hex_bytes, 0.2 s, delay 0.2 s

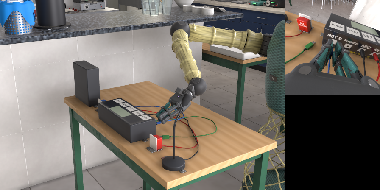R 83 666 1540, -75 47 -47, -53 0 85, 10. Base. Camera 731, 0 34 94, 100 1 0

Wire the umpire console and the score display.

82B7FD85D800800800FFF800800800
